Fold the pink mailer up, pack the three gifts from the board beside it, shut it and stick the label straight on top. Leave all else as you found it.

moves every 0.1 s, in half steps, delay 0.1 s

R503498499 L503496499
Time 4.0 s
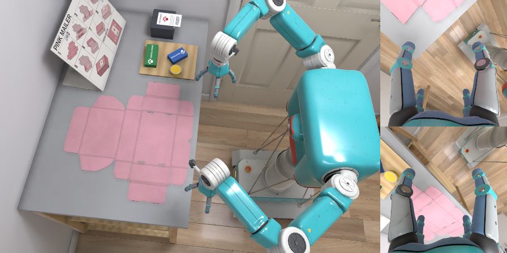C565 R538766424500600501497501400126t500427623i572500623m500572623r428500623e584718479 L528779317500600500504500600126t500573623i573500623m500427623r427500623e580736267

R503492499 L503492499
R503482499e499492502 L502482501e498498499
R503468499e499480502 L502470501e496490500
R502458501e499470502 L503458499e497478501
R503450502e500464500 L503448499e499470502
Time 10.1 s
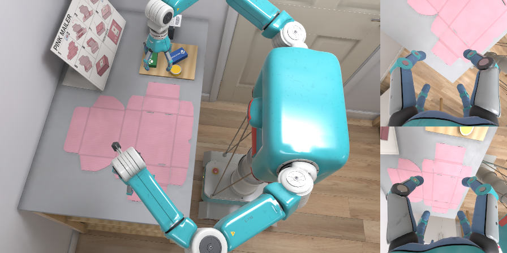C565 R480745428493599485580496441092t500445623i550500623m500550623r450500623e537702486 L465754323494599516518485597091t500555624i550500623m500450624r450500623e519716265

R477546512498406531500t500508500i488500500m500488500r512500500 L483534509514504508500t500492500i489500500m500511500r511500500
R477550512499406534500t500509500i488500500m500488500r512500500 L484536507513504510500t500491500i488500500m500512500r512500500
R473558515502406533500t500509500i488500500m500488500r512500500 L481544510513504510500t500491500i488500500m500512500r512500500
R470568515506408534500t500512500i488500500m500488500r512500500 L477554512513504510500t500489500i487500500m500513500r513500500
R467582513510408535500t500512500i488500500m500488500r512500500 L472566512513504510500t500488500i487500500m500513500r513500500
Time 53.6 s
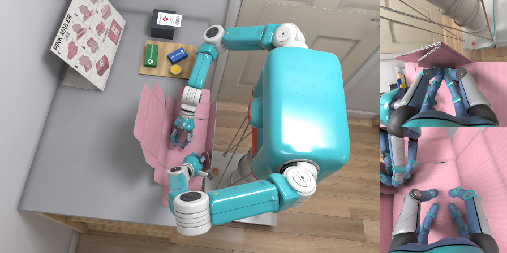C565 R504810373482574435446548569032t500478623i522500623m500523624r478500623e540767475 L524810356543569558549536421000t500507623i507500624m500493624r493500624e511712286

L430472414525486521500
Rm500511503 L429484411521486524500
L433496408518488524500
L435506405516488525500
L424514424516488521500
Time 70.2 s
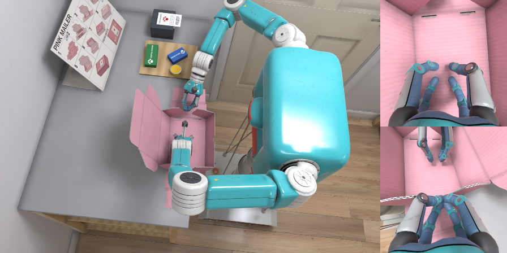C565 R512801411475566429437545564000t500494619i505500622m500507621r495500622e561751508 L507811374504588546579468553031t500522623i521500623m500477624r478500624e508711299

R538474586478494485500t500497501m500499499r502500499e598498542
R544480583474506473500m500498499e597496535
R553490577468522459500 Lm500499500r490500504
R548494562467540449500
R540498543470552444500
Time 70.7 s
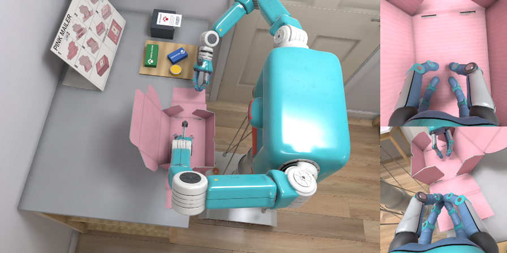C565 R525796433482552416459573554006t500490620i506500623m500509622r494500623e585745520 L507811374504588546579468553030t500522623i521500623m500478623r478500623e508711299

R532498525476556442500t500501500
R526498515479556444500 Lr490500504
R515500506486538464500 Lm500499500
R505500503494514487500
Rt500501500 Lm500499500
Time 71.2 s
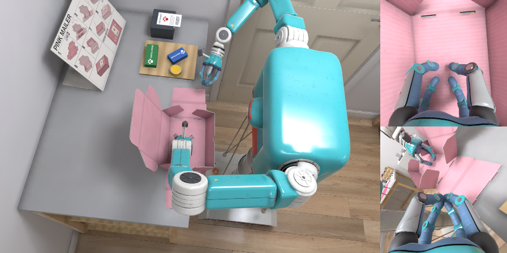C565 R531796438467547418517588544005t500490620i506500623m500509622r494500623e598737523 L507811374504588547579468553030t500522623i521500623m500478623r478500623e508711299

Lm500499500
Lm500499500
Rt500501500 Lm500500501
Rm500496498
Rr504500498
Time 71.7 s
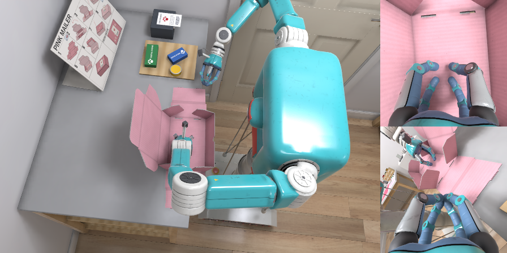C565 R531796438468547418517588544005t500491621i506500623m500509622r494500623e598737523 L507811374504588546579468553030t500522623i521500623m500478623r478500623e508711299

Rt500502500
Ri497500499 Lm500499500
hold
hold
hold
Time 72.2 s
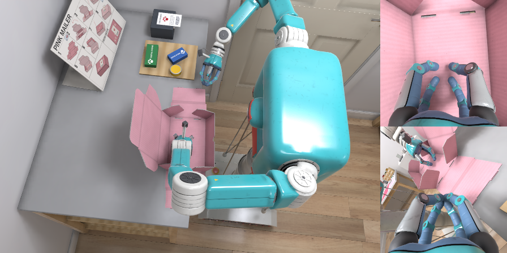C565 R531796438468547418517588544005t500491621i507500623m500509622r494500623e598737523 L507811374504588546579468553030t500522623i521500623m500479623r478500623e508711299

Ri496500498 Lr489500505
hold
hold
hold
hold
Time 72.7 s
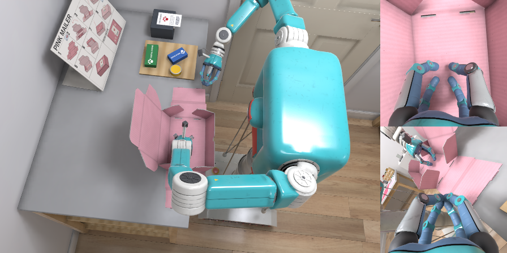C565 R531796438468547418517588544005t500491621i506500623m500509622r494500623e598737523 L507811374504588546579468553030t500522623i521500623m500479623r479500623e508711299

hold
Rm500495499
Lm500498501r488500505
Rr505500498
hold
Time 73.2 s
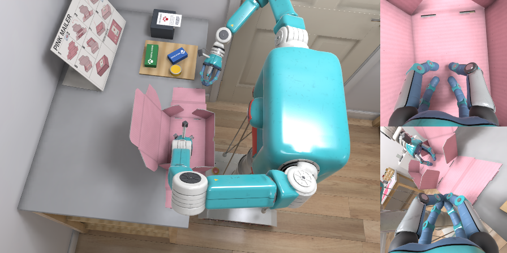C565 R531796438468547418517588544004t500491621i506500623m500509623r494500623e598737523 L507811374504588547579468553030t500522623i521500623m500479623r479500623e508711299

hold
Lr487500505
R477500496499502490500
R434502490497508473500
R398502485495514460500 Lr487500504
